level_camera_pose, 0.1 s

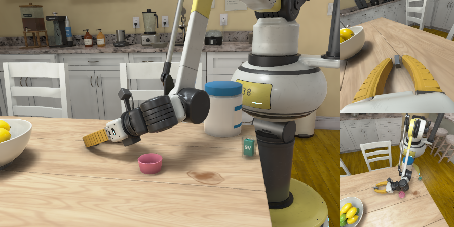R -226 309 784, -75 42 52, 58 1 82, 28. Camera 327, -1 29 96, 100 3 0
R444577446425542552558501582028

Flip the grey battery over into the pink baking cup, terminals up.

R444577446425542552558501582035
